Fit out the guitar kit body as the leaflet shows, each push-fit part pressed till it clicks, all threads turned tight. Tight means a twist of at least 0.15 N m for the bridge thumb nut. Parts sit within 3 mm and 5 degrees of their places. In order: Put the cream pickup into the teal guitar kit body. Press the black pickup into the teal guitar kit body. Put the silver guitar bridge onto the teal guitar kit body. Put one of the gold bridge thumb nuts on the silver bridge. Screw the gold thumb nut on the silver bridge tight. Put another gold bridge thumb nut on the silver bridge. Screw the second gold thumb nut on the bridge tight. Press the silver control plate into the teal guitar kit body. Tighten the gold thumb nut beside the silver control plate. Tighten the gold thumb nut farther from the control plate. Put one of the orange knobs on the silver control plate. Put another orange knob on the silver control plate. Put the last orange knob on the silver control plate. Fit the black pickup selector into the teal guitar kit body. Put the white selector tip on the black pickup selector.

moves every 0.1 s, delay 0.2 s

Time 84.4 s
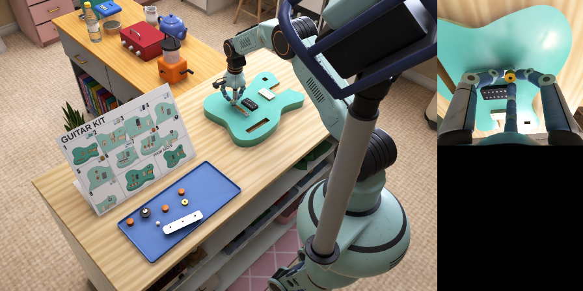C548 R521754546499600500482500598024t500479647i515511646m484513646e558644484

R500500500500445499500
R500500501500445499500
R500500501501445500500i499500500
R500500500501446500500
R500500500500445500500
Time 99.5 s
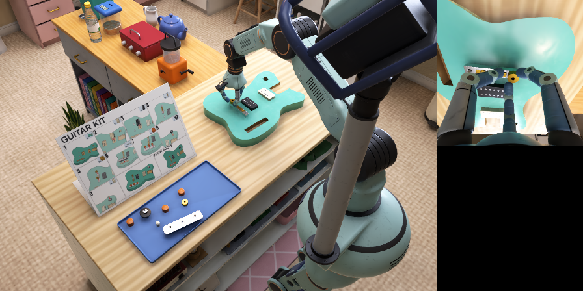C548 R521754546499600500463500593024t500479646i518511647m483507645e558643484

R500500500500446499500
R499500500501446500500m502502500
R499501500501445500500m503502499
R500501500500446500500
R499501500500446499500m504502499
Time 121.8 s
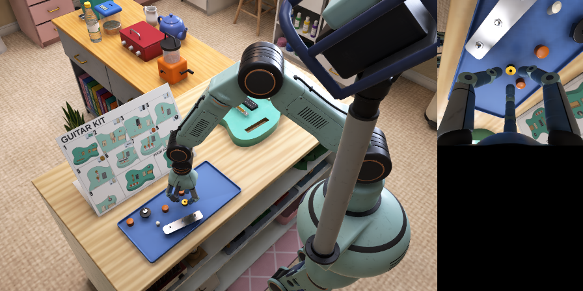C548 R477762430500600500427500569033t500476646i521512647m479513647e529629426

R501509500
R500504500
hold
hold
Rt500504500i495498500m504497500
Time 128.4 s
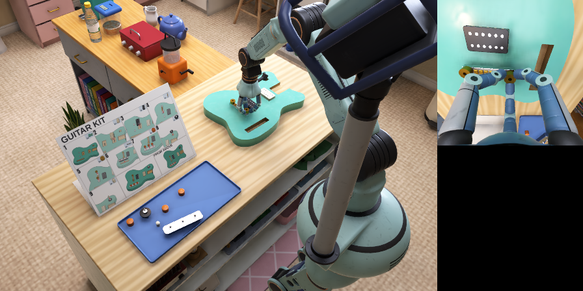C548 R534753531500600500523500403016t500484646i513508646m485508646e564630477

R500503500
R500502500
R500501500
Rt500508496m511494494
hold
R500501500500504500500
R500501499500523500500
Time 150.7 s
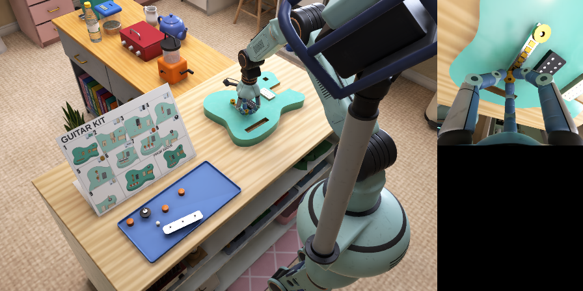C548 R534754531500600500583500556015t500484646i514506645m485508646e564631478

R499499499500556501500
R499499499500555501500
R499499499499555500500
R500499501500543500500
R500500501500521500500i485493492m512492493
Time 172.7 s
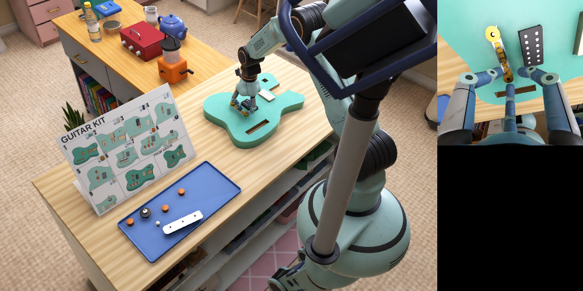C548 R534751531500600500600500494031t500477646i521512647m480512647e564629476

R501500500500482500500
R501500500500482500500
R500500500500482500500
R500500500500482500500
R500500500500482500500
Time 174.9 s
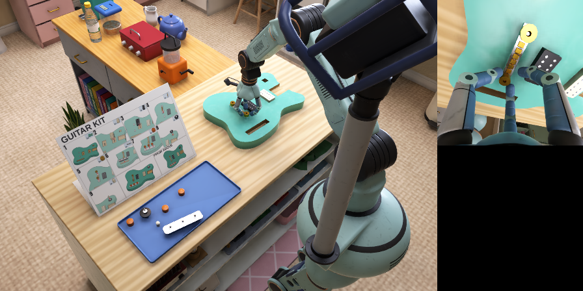C548 R534755531500600500583500555031t500477646i521512647m480512647e564631478

Rt500499500i495497500m505497500
Rt500499500i495497500m501500500
R500500500i495497500
Ri495497500
Ri495497500
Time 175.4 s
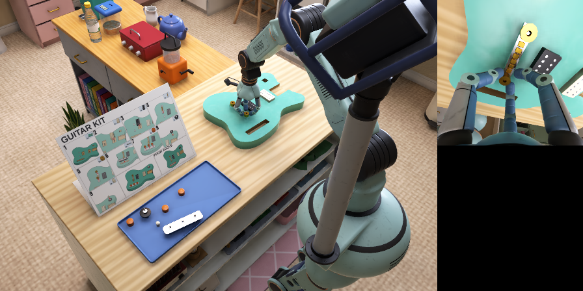C548 R534755531500600500583500555021t500479647i513508647m484510647e564631478

Ri495497500
Rt500505498i494496496m507495497
Rt500515493i483490487m519488489
Rt500523488i474484477m528483480
Rt500524487i476485479m528482478
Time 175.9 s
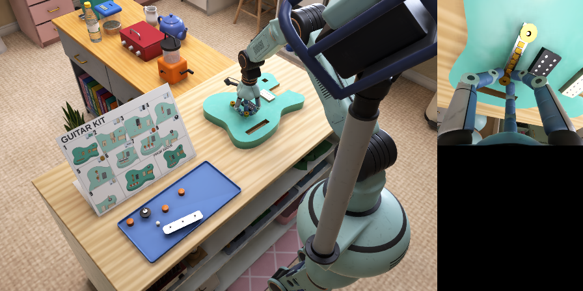C548 R534755531500600500583500555015t500480646i507506647m485509647e564631478

Rt500521489i481488484m521482483
Rt500511494i484494488m513490490
Rt500508497i487496492m509491494
Rt500495505i508508506m492500506
R502501497500504500500m493499506
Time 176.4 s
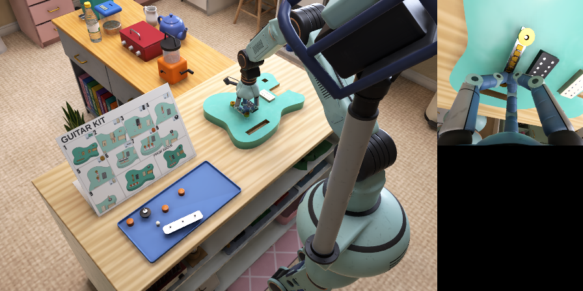C548 R533755532499600500583500555000t500490642i501497640m498506641e564631478

R502502497500511500500t500498504m495497505
R501502497499516499500t500502502m499495502
R501502498499519499500t500502500m499494501
R500503498500519500500t500503498i497500499m498494499
R500503498500517500500t500513493i485493491m509487491
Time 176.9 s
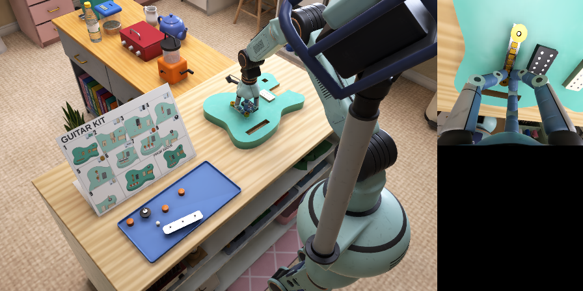C548 R534754532500600500592500540006t500487647i510504646m497509646e564631477

R500502498500516500500t500522487i474487481m519481482
R500502499500517500500t500527483i471486476m522477477
R501502500500513500500i476492481m519479480
R501501500500507500500t500525484
R501501501m516480481
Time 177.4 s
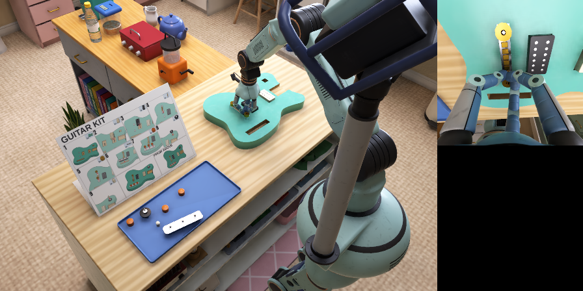C548 R533755531500600500599500510002t500488646i504496642m505508641e564631477

Rt500503499i500506503m493493503
Rt500513493i489500495m503487495
Rt500521487i479494485m513481485
R501502501500503500500t500525484i475492480m517479480
R501502501500509500500t500523486i478494484m515480483
R501501501500513500500t500516491i485499491m507485491
R501501502500515500500t500498500i505511505m489495505
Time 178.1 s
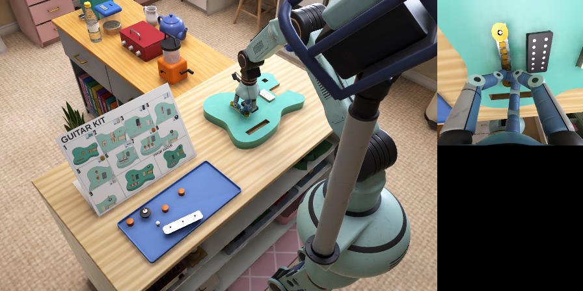C548 R533755531500600500600500505003t500487647i504496642m506508642e564631477

R501501503500514500500t500504497i498507500m493492501
R501502503501514500500t500507496i494505498m496490499
R500502504501511500500t500505497i497507500m492492501
Ri496506501m491492502
R501501504501503500500t500506497i495505500m491491501
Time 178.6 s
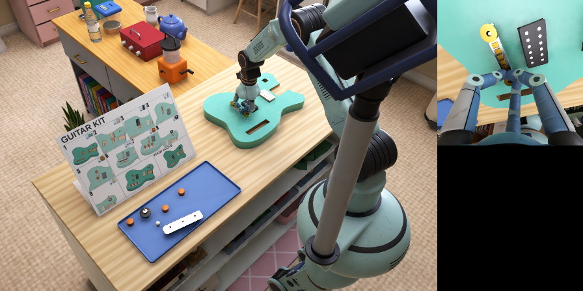C548 R534755530500600499598500482007t500486646i506495642m508509640e564631477

Ri494504500m492491501
Rt500507497i494503499m493490501
Rt500508496i493502498m493490500
Ri492502497m494490499
Rt500509495i492501497m495489498
Rt500510495i491500496
R502500505501501499500t500510495i493497496m498493498
R501500505501495499500t500503497i501500500m492497501
R501500504501488499500t500488500i516509504m477507506
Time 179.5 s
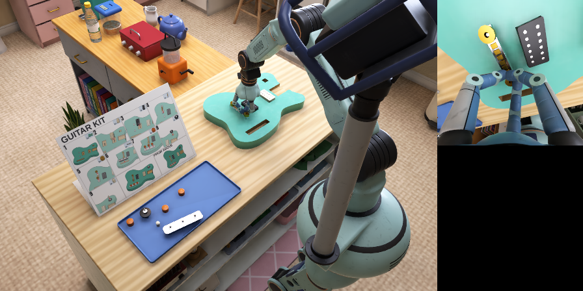C548 R533755530499600499598501479007t500486646i506495641m509510639e564631477

R501500503501484500500t500477501i529517506m463515508
R500498502501483500500t500475502i528517505m460517508
R500498499501484500500i515515502m461515507
R499496499501485500500t500495500m477502502
R499486498500489500500t500501500i500505500m495496500
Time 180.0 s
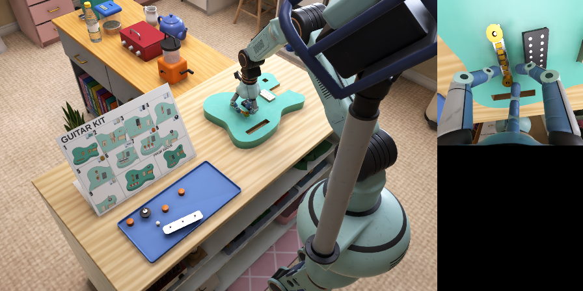C548 R534754531500600500600500501044t500467646i529508646m482521645e564631478

R498475496500491500500t500503500i499502500m504494500
R493477486500482500500m506496500
R488485474500470499500i499501500m504497500
R486494469500465499500t500501500i499500500m503498500
R486499469500464500500i499500500
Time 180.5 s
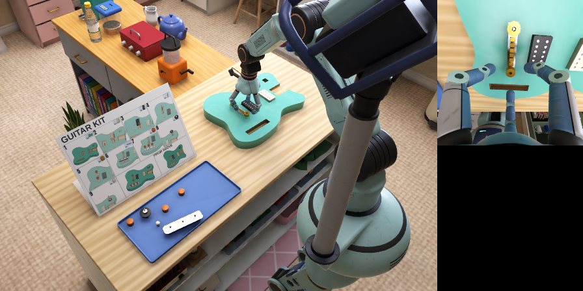C548 R532746528499600500596501528059t500463647i533517647m466521646e565625473

R486501470500464500500i499500500
R486501470499464500500t500501500i498500500m501499500
R485501469499464500500
R486502469500464500500
R486501469500464500500
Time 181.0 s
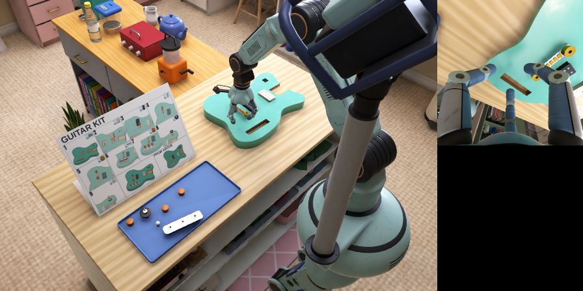C548 R525745511500600501557500582056t500464647i531517647m469519646e561619464

R486501469500464499500
R485501469500464500500
R485502469499464500500
R486501469499464500500
R486501469500463500500
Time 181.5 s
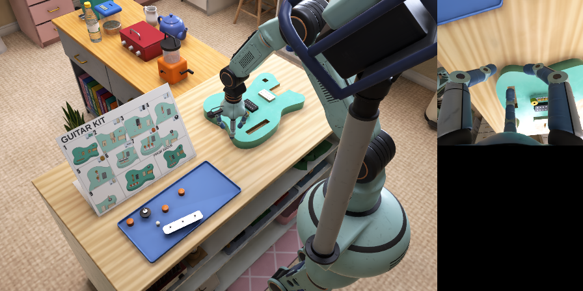C548 R517746494500600501492499600054t500465646i530517647m469518646e557616456

R486501470500464500500
R486502469499464500500
R486502470499464500500
R486501470500464500500
R485501469500464500500
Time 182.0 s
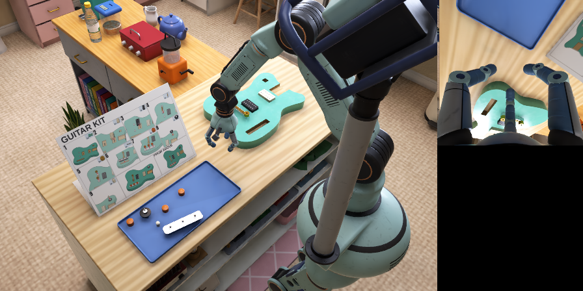C548 R509747477500600500430500572054t500465646i530517647m469518646e553615448

R485501469500464500500
R486502469500464500500
R486501469500464500500
R486501469499464500500
R486501469499464500500
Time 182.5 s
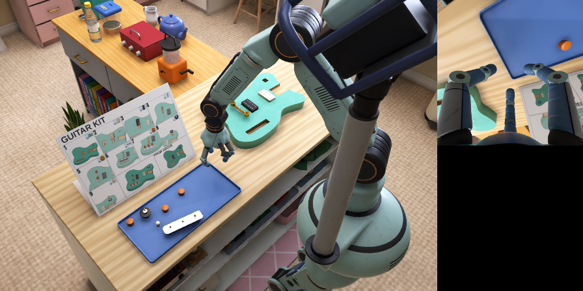C548 R502748460500600501401500511054t500465646i530517647m469518646e548615440

R486502469500464500500
R485502469500464500500
R485502469500464500500
R486501469500464500500
R486501470499464500500
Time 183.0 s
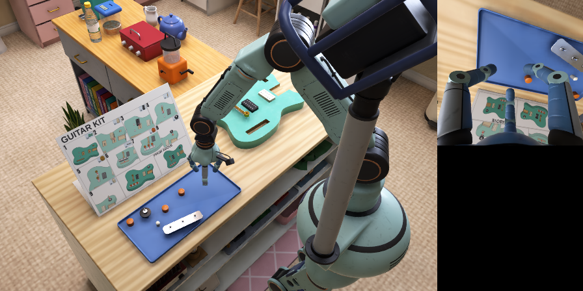C548 R494748443500600501416500446054t500465646i530517647m469518646e544616432

R485501470499464500500
R486502469500463500500
R486502469500464500500
R486501469500464500500
R485502469500463500500
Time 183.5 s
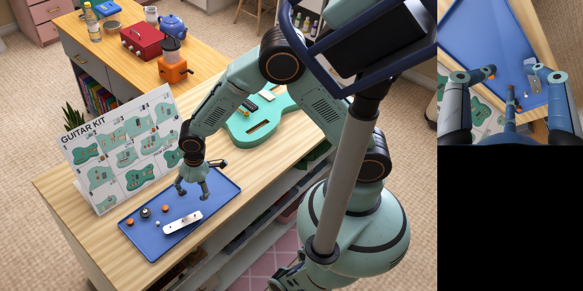C548 R486749427500600500469500405054t500465646i530517647m469518646e539618423

R486505469499464500500
R486507470499466501500
R490513479500475501500
R495517489500486500500
R498514496499494500500
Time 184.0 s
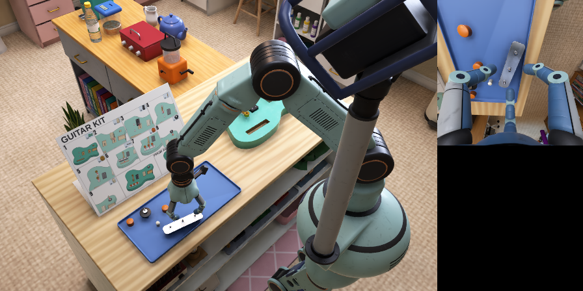C548 R479751410500600500536500407054t500465646i530517647m469518646e534622414

R499508499
R500503500
hold
hold
hold
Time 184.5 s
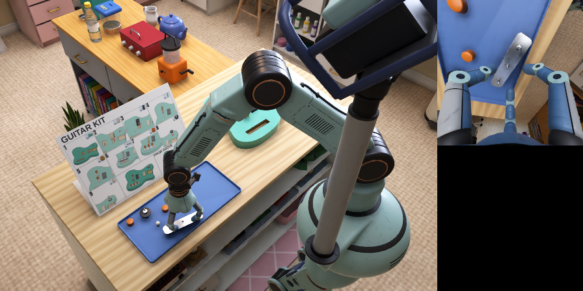C548 R477757407500600500548500412054t500465646i530517647m469518646e530626413

hold
R500508500500501500500
R500516500
R500519501
R500517501
R500512500
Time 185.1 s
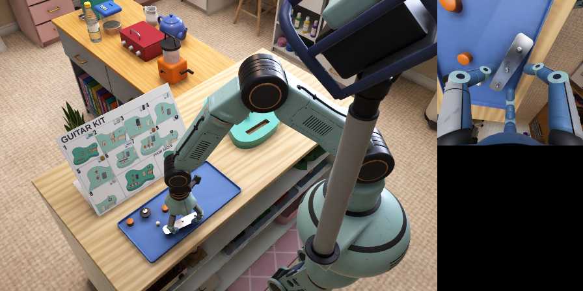C548 R477761407500600500547500412054t500465646i530517647m469518646e529628413

R500507500
R500503500
hold
hold
Rt500505500i496498500m508495500
